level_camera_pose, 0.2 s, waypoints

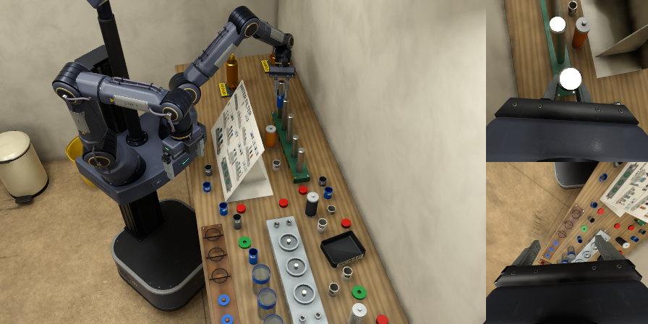R -186 982 917, 0 100 0, 65 0 76, 110. L 143 1259 1581, -5 84 -54, -100 0 8, 31. Base. Camera 1416, -1 73 68, 100 2 0
R454746479500600500565500576110 L536815645495584446400500508031 B500500500

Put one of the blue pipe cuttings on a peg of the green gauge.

L536824645496584446400500508000
